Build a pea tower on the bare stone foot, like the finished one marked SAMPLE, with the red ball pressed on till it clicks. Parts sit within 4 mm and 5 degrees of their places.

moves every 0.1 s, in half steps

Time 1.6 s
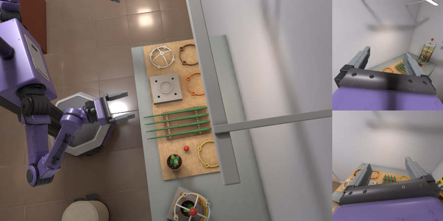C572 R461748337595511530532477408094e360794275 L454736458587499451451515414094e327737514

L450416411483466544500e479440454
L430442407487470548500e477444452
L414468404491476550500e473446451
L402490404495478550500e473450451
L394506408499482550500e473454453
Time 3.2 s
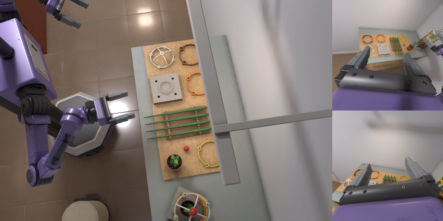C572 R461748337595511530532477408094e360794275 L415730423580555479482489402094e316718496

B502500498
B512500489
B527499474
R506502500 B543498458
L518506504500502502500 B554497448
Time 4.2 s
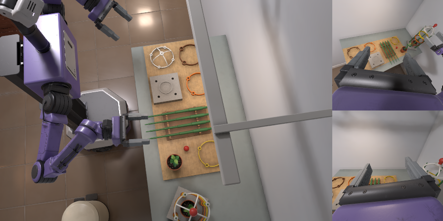C572 R479749311599512505508477403094e364794278 L457731406572556458456489411094e377718502

R492496500 B514500489
R493496506
R491494506 L489496505
hold
hold
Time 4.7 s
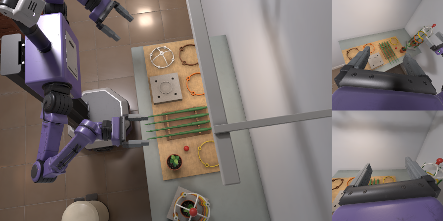C572 R478748310599511504507477403094e366794278 L457730406572555458456489411094e382718502

hold
hold
hold
hold
hold
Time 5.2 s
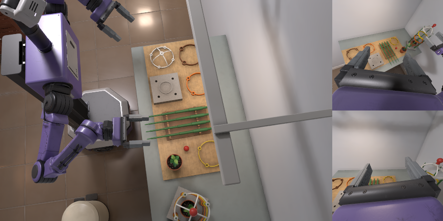C572 R479748310599511504507477403094e366794278 L458730405572556458456489411094e382718502

hold
hold
hold
hold
R498502500 L498502500
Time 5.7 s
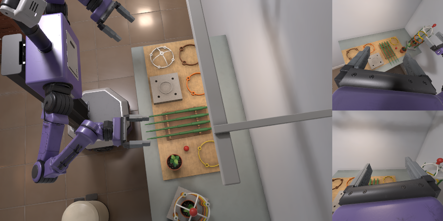C572 R479748310599511504507477403094e366794278 L458730405571556458456489411094e382718502

R498510500e500510500 L498510500e500510500
R500524500e500524500 L500524500e500524500
R500540500e502540500 L500540500e500542500
R500554500e500554500 L502554500e500554500
R500566500e496562501 L500566500e500560502
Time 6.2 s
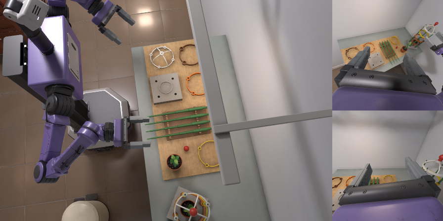C572 R479755310599511504507477403094e365799278 L458737405572556458456489411094e382723502

R500568500e494564501 L500570500e500560502
R500566500e496562501 L500566500e500560502
R500564502e498560500 L500564502e500560502
R500558502e500558500 L500558502e500560500
R500558502e502558500 L500558500e500560500
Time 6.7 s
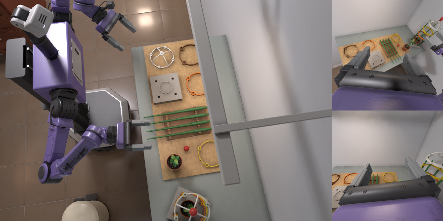C572 R479768310599511504507477403094e364811278 L458750405572556458456489411094e382735502

R500556500e502558500 L500556500e500560500
R500558500e502560500 L500558500e500560500
R500560500e500562500 L500560500e500560500
R500560500e500560500 L500560500e500560500
R500560500e500560500 L500560500e500560500
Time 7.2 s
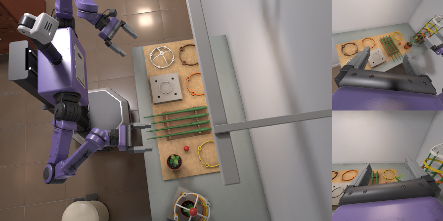C572 R479779310599511504507477403094e365823278 L458761405572556458456489411094e382747502

R500560500e498560500 L498560500e500560500
R500560500e500560500 L498558500e500558500
R500556500e500558500 L498556500e500558500
R499550502e504554499 L500550500e500556498
R499542502e508548498 L500542500e499554496
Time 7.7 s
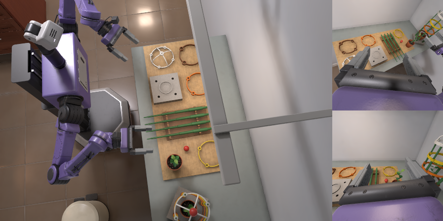C572 R479790310599511504507477403094e365834278 L458772405572556458456489411094e382758502

R500528502e508534498 L500528500e499538496
R500514500
hold
hold
hold
E503492
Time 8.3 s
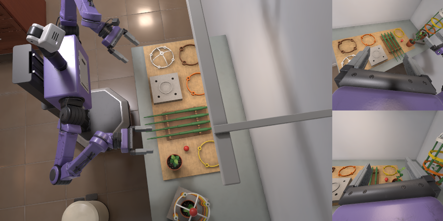C572 R479793310599511504507477403094e366839278 L458775405572556458456489411094e382763502

E513470
E523444
E530429
E526437
hold
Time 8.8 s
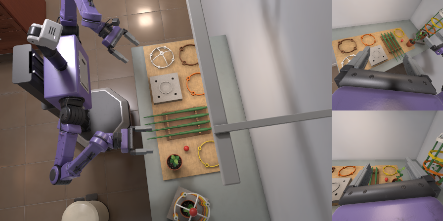C572 R479793310599511504507477403094e366839278 L458775405572556458456489411094e382763502

hold
hold
hold
hold
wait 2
R522538513503498512460 L497518527504508500500e513526537
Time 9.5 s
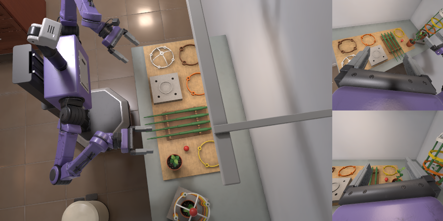C572 R479793310599511504507477403094e366839278 L458775405572556458456489411094e382763502

R546576527507498525460 L495538553508518499500e515548571
R570614544511496537460 L492558584510526499500
R581632554512498545471 L492568600512532497500
R584642556512498547500 L490568600512532497500
R583646554512500549500 L487564590512530497500
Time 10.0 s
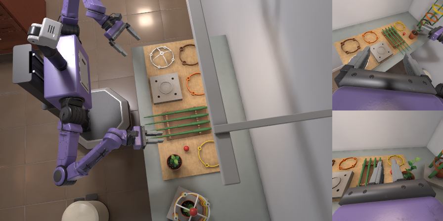C572 R491812317594532507513485402025e374833276 L456784419565557450442495419094e383775518

R583648552512500549500 L488550568510524499500
R583646552510500549500 L492538549508518499500
R579640551508500547500 L498522529
R572626545507502543500
R555600536504502534500 L499504504
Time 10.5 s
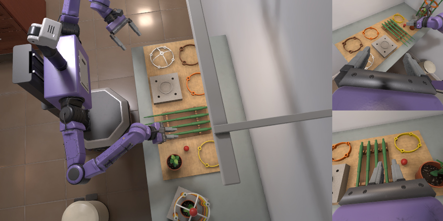C572 R507840327579560510516496401025e394824277 L455792429560559445433500426094e381784528

R539570525503502524500
R522540515502500514500 L498500500
hold
hold
hold
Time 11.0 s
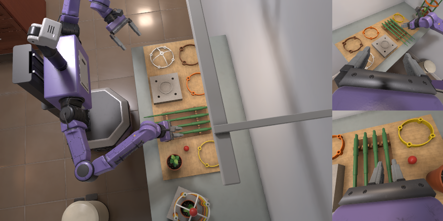C572 R512849331572568511515500401025e402821280 L455792429560559445433500426094e381785528

hold
R521516503
R539534507
R552548510
R552548510
R539538507
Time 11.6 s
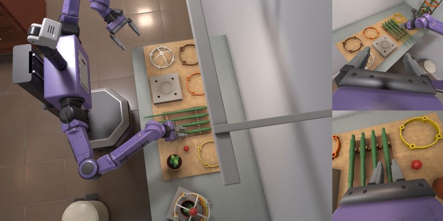C572 R517854332572568511515500401025e407820282 L455792429560559446433500426094e381784528

R527524505
hold
hold
R502502500500502500500
hold
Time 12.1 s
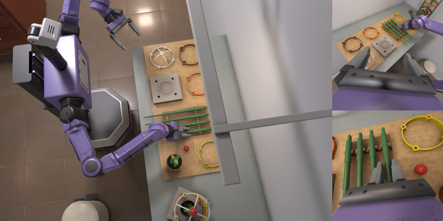C572 R522858332572568511515500401025e410820283 L455792429560559445433500426094e381784528

R500500500500502500475
R500500500500500500500
hold
hold
hold
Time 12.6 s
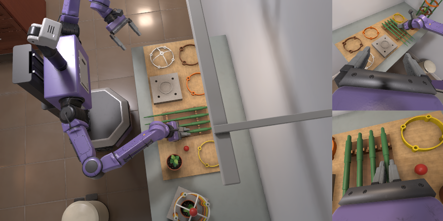C572 R522858332572568511515500401013e410820283 L455792429560559445433500426094e381785528

hold
R500484500
R500454500
R500434500
R500430500
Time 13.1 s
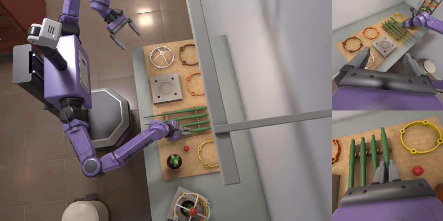C572 R522854332572568511515500401013e410819284 L455792429560559445433500426094e381785528

R498448502
hold
R500486500
hold
hold
